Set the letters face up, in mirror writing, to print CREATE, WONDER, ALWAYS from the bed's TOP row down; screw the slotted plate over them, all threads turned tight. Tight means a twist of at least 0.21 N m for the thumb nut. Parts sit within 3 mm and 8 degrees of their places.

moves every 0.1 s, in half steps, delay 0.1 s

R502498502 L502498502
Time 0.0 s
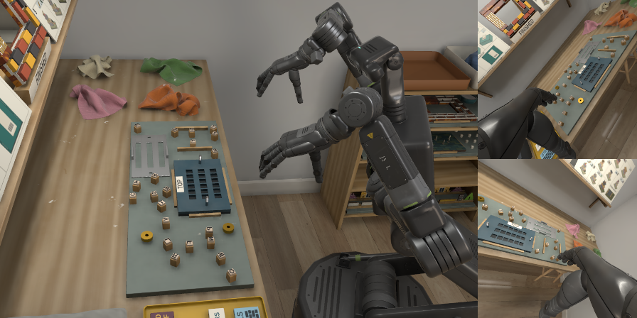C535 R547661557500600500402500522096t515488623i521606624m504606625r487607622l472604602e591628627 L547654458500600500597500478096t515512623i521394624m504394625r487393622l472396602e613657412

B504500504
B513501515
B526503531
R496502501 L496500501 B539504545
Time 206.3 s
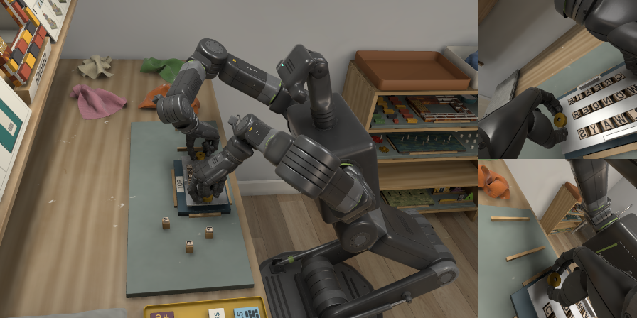C535 R492705540500600500574500567029t515525624i524569625m507568625r490540566l479539559e494652593 L500704494500600500595500531030t515476624i524431625m506431625r490459566l479461560e549629430

R502498500500502500500t500504500i500495500m500495500 Lt500497500i500505500m500505500
R502498500i500495500m500495500 L502498500500502500500t500497500i500505500m500505500e490518488
R502498500500502500500t499499500i500495500m500500499 Lt500496500i500501500m500499500e488522488
R502500500500502502500t500510498i499496499m499495498r500500499 L502500500500502500500t500491498i499504499m500505498l500500499
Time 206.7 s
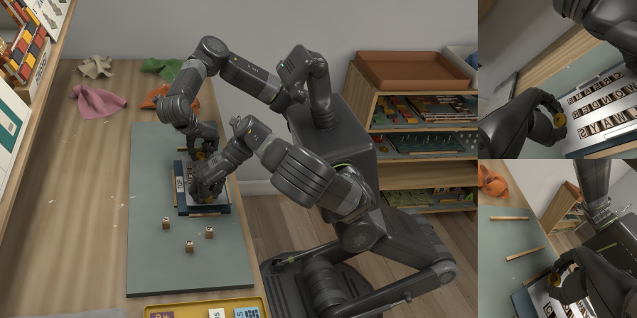C535 R492705540500600500575500566024t515526625i524564626m507565626r490540566l479539559e495650593 L500705493500600500596500529024t515474624i524435626m506434626r490459566l479461560e547633428

Rt502523493i498491497m499489495r500500497l500500497 L502500500500502500500t502479493i498510496m500511495r500500497l500500498e491516492
R502498500498502500500t503534486i497485494m499483493 L502498500t503468487i497516494m499517493l501500497e493512493
Rt503528490i498488496m500486495r500500497l501500497 L502498500500502500500m499516493r500500497
R502498500500504500500t502524491i499489496m500487495r500500497l501501498 Lt503469487i498516495m499517493r500500497l501499497
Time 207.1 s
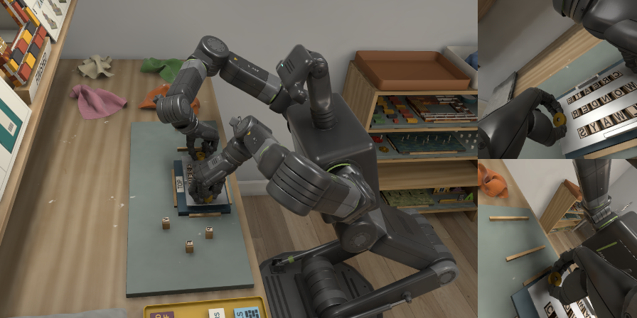C535 R492705540500600500576500565020t516529624i523563625m506564625r490540564l479539557e495650593 L500705494501600500596499528020t516471624i523436625m506435625r490459563l479461557e545636426

R502498500500506500500t502525491l501501498 L502498500500504502500r500500497
R502498500500514500500i498489496r500500497l500500498 L502498500500506502500l500500498
R502498500500528500500r500500497l500500498e504496513 L502498500500514500500r500500497l500500498
R502498500500546500500 L502498500500526500500
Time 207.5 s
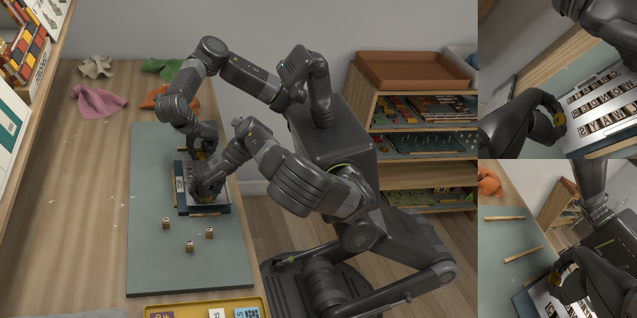C535 R492705540500600500580500560020t516529624i524563625m507565625r490540560l479540554e494650594 L500705494500600500597500524019t516471624i524437625m505436625r490460560l479460555e545637426

R502498500500560502500r500501497l500501498 L502498500500538500500t501469487r500499497l500499498
R504498501500566500500 L500498500500546500500
R504498501500566500500 L500498500500552500500
R502498500500566500500r500501499l500501498 L502498500500560500500r499499499l500499499
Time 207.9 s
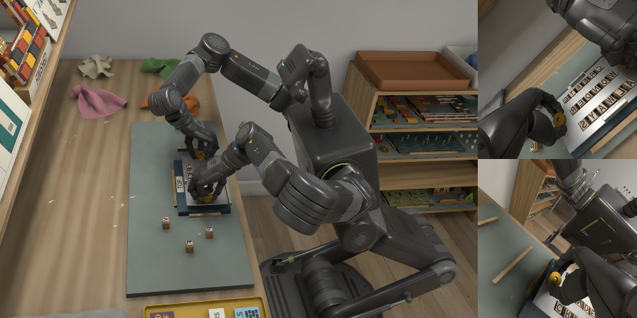C535 R492705540500600500597500522020t516528624i524563625m507565625r490541557l478541552e495650600 L500705493500600500600500497019t517471624i524437625m505436625r491459557l479460552e548641419

R502498500500568500500t503529489i498487496m499485494e514500549 L502498500502564500500e528544456
R502498498500566500500r500501499e513510553 L502498500502558500500
R502498498498568502500t504532487i498486495m498483493r500502499e510526559 L502498500500554500500r500499499l500499499
R502498498498566502500 L502498500500548500500
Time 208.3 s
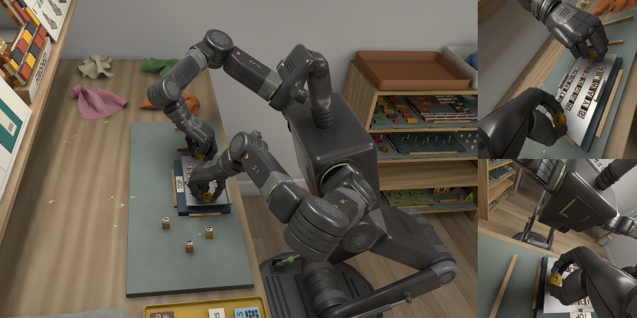C535 R492705540500600501597500476020t515528624i524563625m507565625r490542556l478542551e498651610 L500705493500600500591500458019t518471624i524437625m505436625r490458557l478459552e554649411

R502498498498562500500m499483492e513528555 L502498500500544500500
R502498498500544500500t507532487 L502498500500534500500t497469487m501514493
R502498498500530500500 L502498502500528500500
R502498500500498500500t511531487m499483492 L502498500500498500500
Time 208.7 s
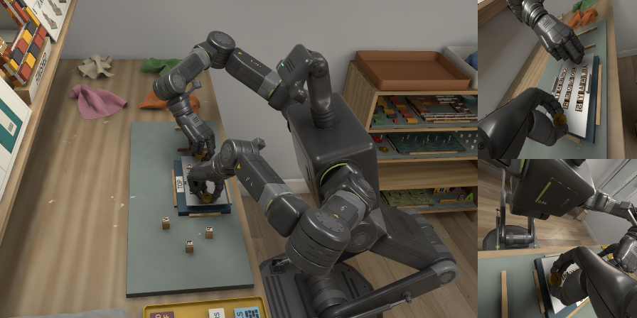C535 R492705540501600500582500443019t510529624i525561625m507565625r490543556l478542550e500656620 L500705493500600500576499435019t519471624i524437625m505437625r490457556l478458551e555655407

hold
Rt513531487
hold
Lt496469487
Rt513532487i496487495
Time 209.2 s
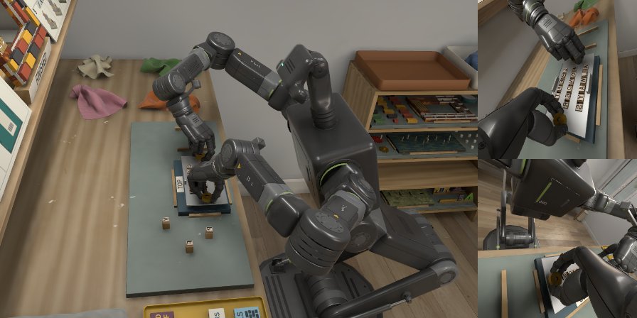C535 R492705540501600500584499445019t511529624i526562625m507565625r490543556l478542550e500657620 L500705493500600500578500437019t518471624i524437625m507436625r490457556l478458551e555655407

L502498500500512502500
L502498500500528502500
Rt514532486i496486495 L502498500500546500500
L502498500500558500500
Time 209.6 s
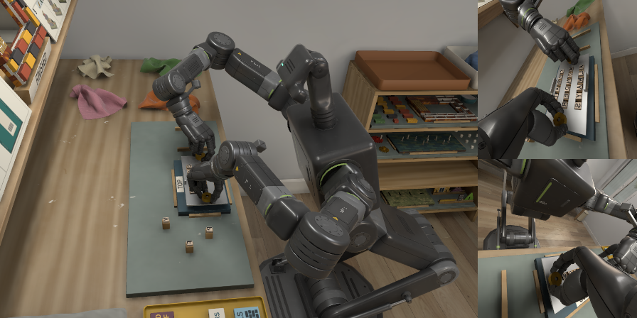C535 R492705540501600500584499445019t511529624i525562625m507565625r490543556l478542550e500657620 L500705493500600500570500428019t518471624i524437625m506436625r490457556l478458551e555656407

L502498500502554500500t495469487m499515494e488524498
Re501494496 L502498500502540500500
L502498500500528500500
Rt514532486i495485494 L502498500500524500500t492469487i497516494m500513494
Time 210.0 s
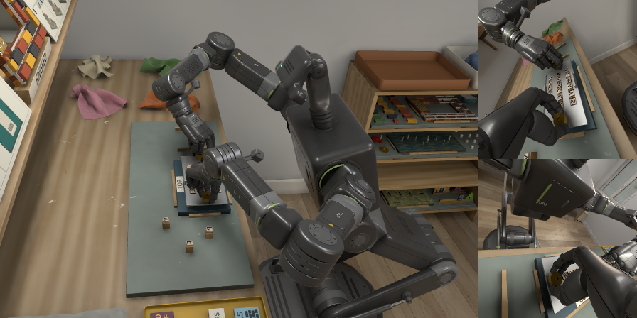C535 R492705540501600500584499446019t513529624i525562625m507565625r490543556l478542550e500657620 L500705493500600500544500410019t520471624i524436625m505437625r490457556l478458551e553661406

R502498500500500500500 L502498500500496500500
Lt490469487
hold
hold
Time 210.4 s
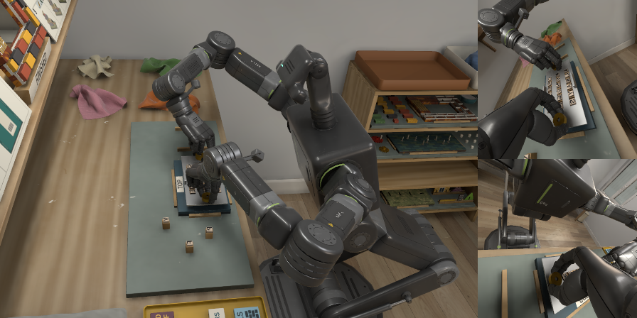C535 R492705540501600500584499446020t515529624i524562625m506565625r490543556l478542550e500656620 L501705493500600500544500410019t519471624i523437625m505437625r490457556l478458551e553661406

hold
R502496500500494502500t509524492i498489496m499487495 L502496500500494500500t493478492i499511496m500510496
R502496500500486502500t503507498i499497499m500496499 L502496500500486500500t497493498i500503499m500503499
R502496500500482502500t500499500i500501500m500501500 L502496500500482500500t500501500i500499500m500499500
R502496500500484500500t499499500 L502496500500482502500t500501500i499499500m500499500
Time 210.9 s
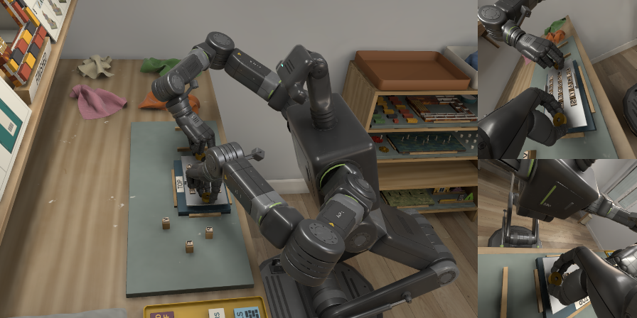C535 R492705540500600500588500452021t515528624i525563625m506565626r490543556l478542550e499656619 L501705493500600500550500414021t518472624i524436625m505436625r490457556l478458551e553660406

R502494500500486500500t499498500i500502500m501502500 L502494500500484502500t500502500i499498500m500499500
R502490500500488500500t499498500i500502500m501502500 L502490500500488500500t500502500i500498500m500498500
R502478500500492502500t500494500i499506500m500506500r500499502l500499501 L502476500500492500500t499506500i500494500m500494500r500501502l500501501
R501464504500494500500t500491500i499510500m500509499r500498504l500499503 L502464498500494500500t498509500i500491500m501490499r500501504l500502503e505480507
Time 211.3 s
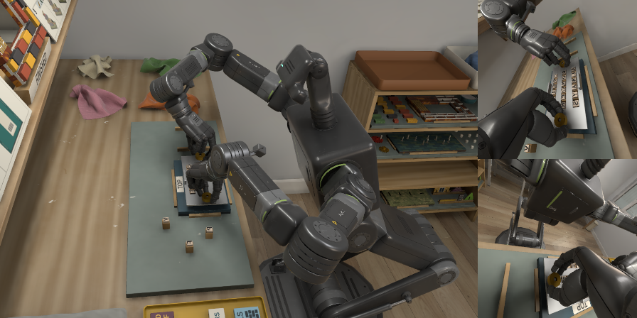C535 R492704540500600500592500461027t515525624i525566625m507568626r490543556l478542550e498657616 L500704493500600500559500419026t518474624i523433625m505433626r490457556l478458551e554659406

R499446518500490500500t500493500m500507499r500499503l501498506 L505446485500490500500t498507500m501492500l501502506
R496436534500482500500i500505500m500503500r500499506l500499504e511474498 L508436467500482500500t498504500m501496500r500501506l501501503
R493436552500472500500t500499500 L511436449500472500500t498501500l500500502
R491442561502464500500l500500502 L513444439500464500500r500501505l500500502
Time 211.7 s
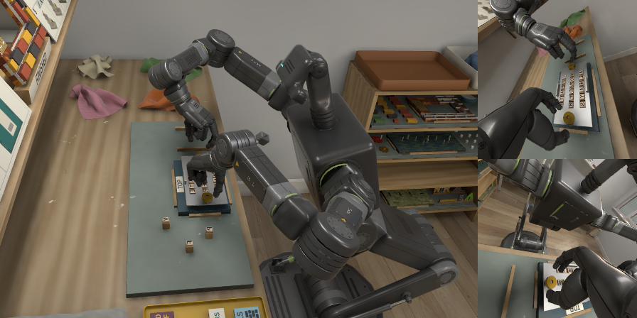C535 R492693544500600500595500470043t515518624i524575625m506576625r490541561l478540556e499653616 L501693489500600501566501425042t516482624i523425625m506425625r490459562l479460556e559655406

R491454561502462500500r500500502 L512454443500462500500r500501503
R493468550502466500500r500500502 L510468453498468500500r500500502
R496482536500476500500l500500502 L508480467498476500500r500500501l500500502
R496490522500486500500t500501500r500500502 L503488480498486500500e507506495
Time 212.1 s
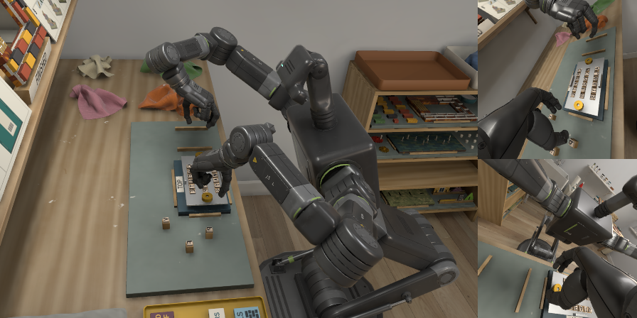C535 R490685555500600500600500494043t515518624i524575625m506575626r490541565l478540557e501652618 L503685478500600500582501443042t515482624i523425625m506425625r490460566l478460558e568655402

R500494510r500499501 L503494492500494500500e498508498
R502496502502498500500l501499501 Ll501501501
hold
hold
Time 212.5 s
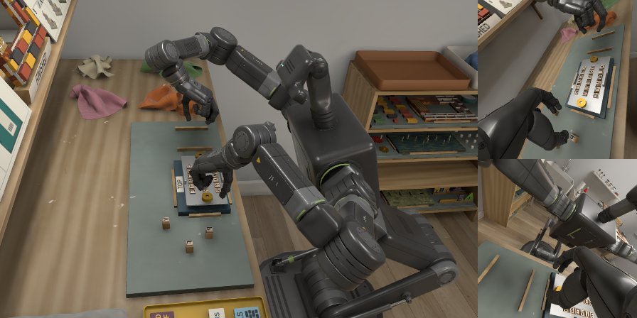C535 R489684557500600500600500498042t515518624i524575625m506575626r490540566l478539559e501652618 L504684476499600501585501447042t515482624i523425625m506425625r490460566l479461559e569656401

hold
hold
hold
hold
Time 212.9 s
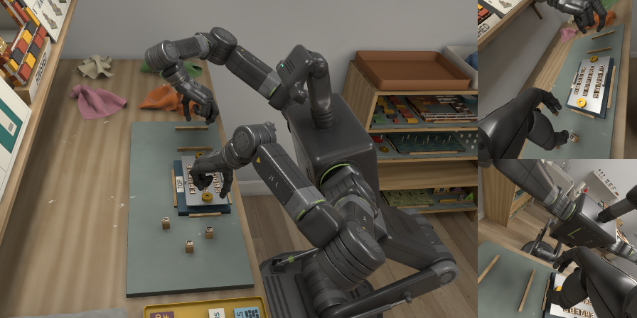C535 R489684557500600500600500498042t515518624i524575625m506575626r490540566l479539559e501652618 L504684476500600500585501447042t515482624i523425625m506425625r490460566l479461560e569656401

hold
hold
hold
hold
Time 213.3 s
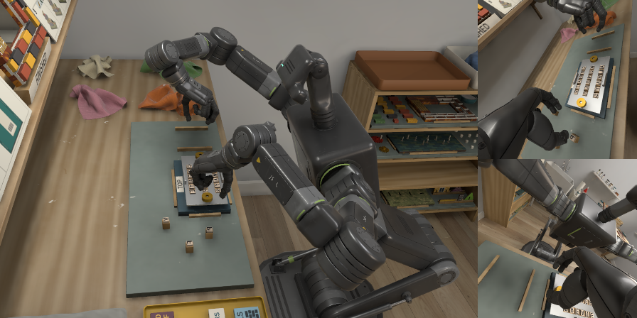C535 R489684557500600500600500498042t515518624i524575625m506575626r490540566l479539559e501652618 L504684476500600500585501447042t515482624i523425625m506425625r490460566l479461560e569656401

done
